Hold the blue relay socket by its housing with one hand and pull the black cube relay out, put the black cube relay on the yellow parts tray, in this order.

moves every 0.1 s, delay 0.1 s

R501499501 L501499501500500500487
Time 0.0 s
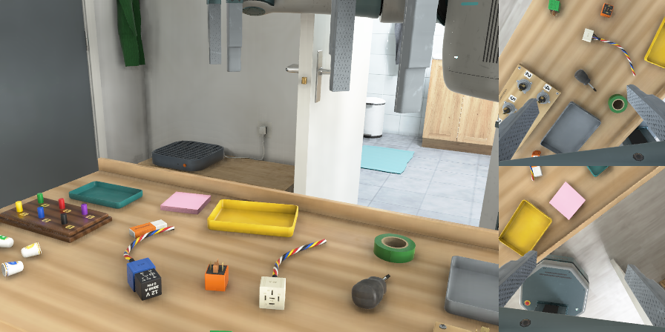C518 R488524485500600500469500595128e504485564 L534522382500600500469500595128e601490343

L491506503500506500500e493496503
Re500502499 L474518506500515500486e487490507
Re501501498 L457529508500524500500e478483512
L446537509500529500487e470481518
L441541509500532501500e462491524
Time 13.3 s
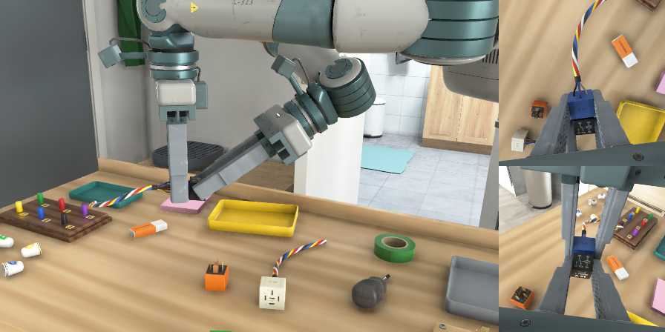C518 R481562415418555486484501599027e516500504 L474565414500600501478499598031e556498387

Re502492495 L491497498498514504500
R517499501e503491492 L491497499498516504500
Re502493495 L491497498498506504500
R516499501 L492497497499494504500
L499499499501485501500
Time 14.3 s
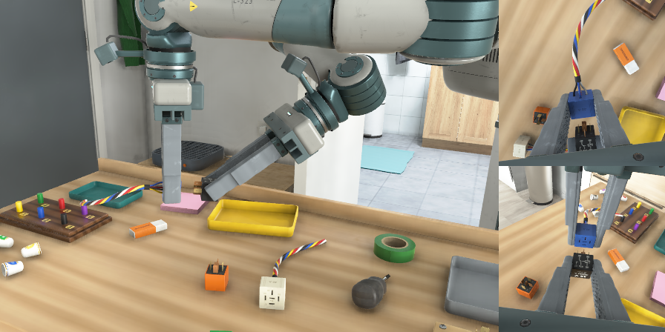C518 R485562415419557487484500599027e517497502 L472564413497600500482500598031e556498387

R502499502 L500499502499507500500
L501499500500495500500e497497504
L501499500501491500500
R501498501
hold
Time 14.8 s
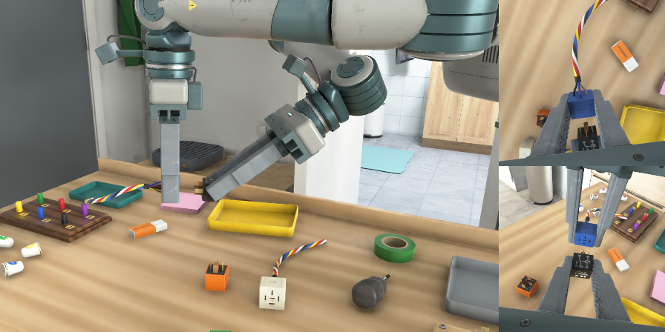C518 R486562416419557487484501599027e517497502 L472564413497600499485500599031e555497387

hold
hold
R512502513500499500500 L499499494500510500500
R524506527500498500500 L497500487500521500500
R532511543500497499500e488490523 L495501480499530500500
R533514553501496499500e486487528 L494502478499535500500
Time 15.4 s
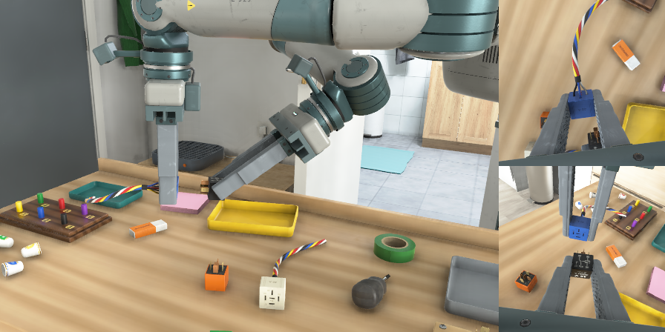C518 R489563419419557486483501599027e516497504 L471564411497600500494500600031e555497387

R533517557501495498500 L494502476499537499500
R531523556502496497500 L494502475499538499500
R523533544502497495500 L493501475499538499500
R515542528502498494500 L493502475499538500500
R507541514502499494500 L494509474499538500500
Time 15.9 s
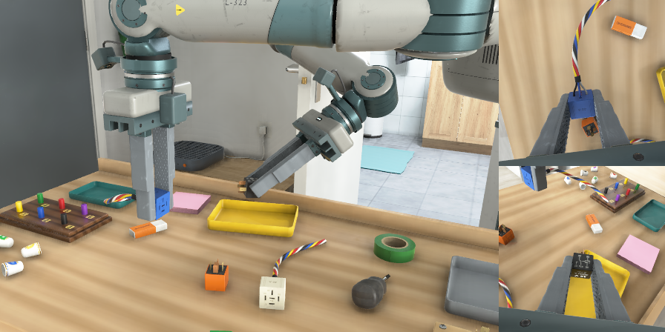C518 R502572441422560481476500597027e510496517 L468566400499600501547500588031e554497390

R504533505501500495500 L494519475499536500500
R502519502 L497537482499527500500
R501508501500500499517 L499552490499516500500
L501552497
R501497501 L502541500499503501500e487520544
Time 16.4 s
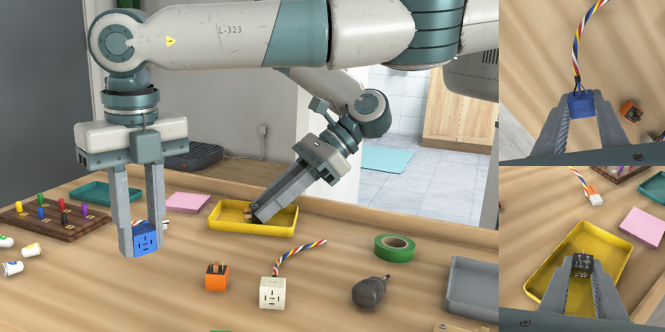C518 R504585444426565481476500597027e510504519 L465577391500600501581499558031e550502399

R504482502499500502500 L503523501e490511533
R508465503499500504500 L504510502499501501525
R511452502499500505500e499467493
R511450502499500505500e502458490 L505499502499500500500
R508464502499500504500e502467491
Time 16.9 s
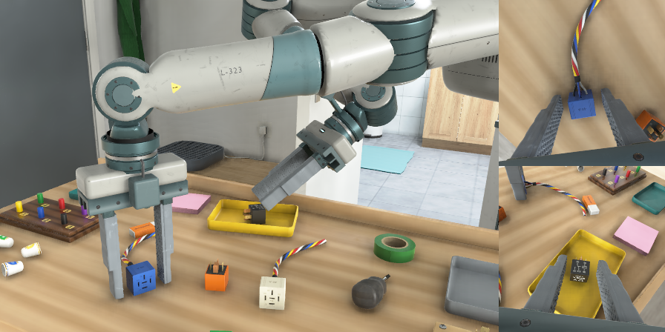C518 R506576444424562480475500597044e510498518 L464588391500600501583500556056e547506410

R504481502 L505496502e500499501
L504483502e505493482
L504468501
L505454501
L505445501
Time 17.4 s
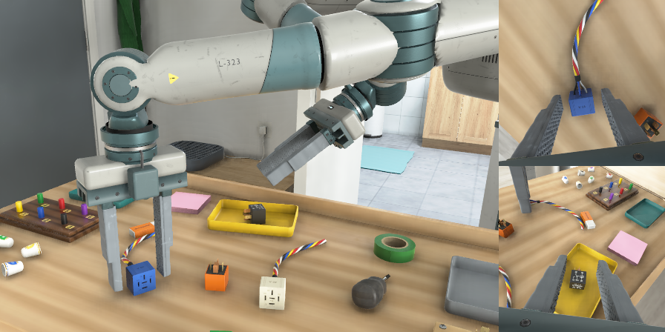C518 R507567445422559480475500597044e511489515 L464584391500600500583500556056e548505405

L505444502
L504449502
L504465502
hold
hold
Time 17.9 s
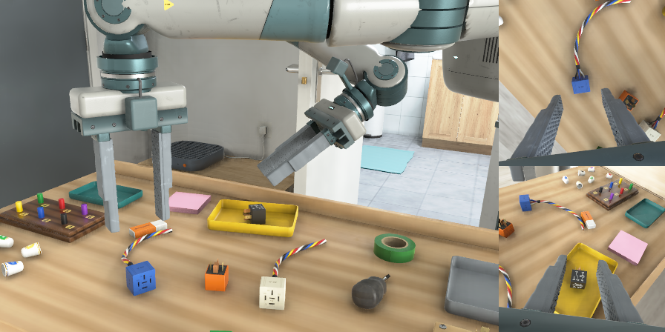C518 R508566445422559480475500597044e511489515 L465563391500600500583500556056e551494396

R501499501
hold
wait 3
L503498502
hold
hold
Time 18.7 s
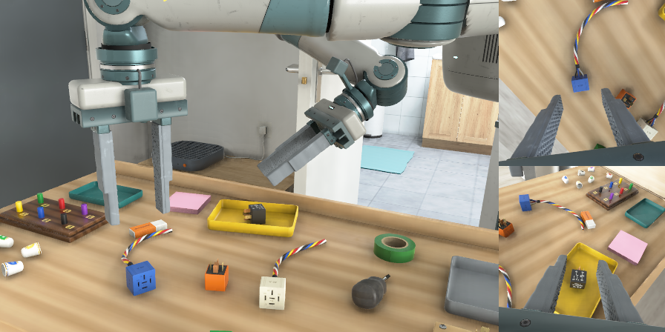C518 R508567445422559480475500597044e511489515 L465562391500600500583500556056e551494396

hold
L503499501
hold
hold
hold
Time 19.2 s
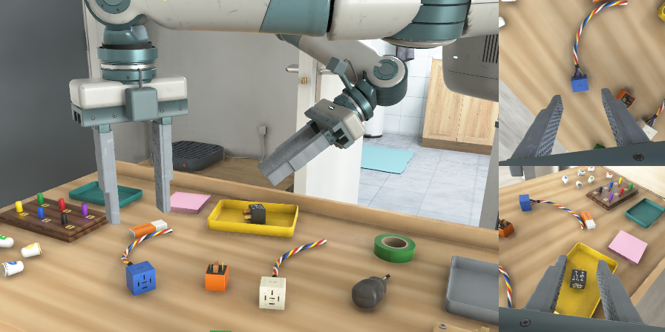C518 R508566445422559480475500597044e511489515 L465562391500600500583500556056e551494395

hold
hold
hold
hold
hold
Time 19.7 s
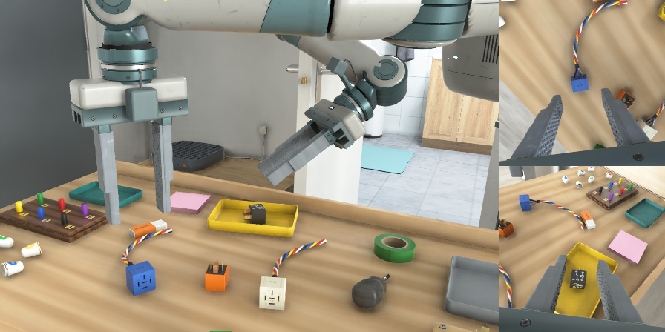C518 R508566445422559480475500597044e511489515 L465562391500600500583500556056e551494395

done
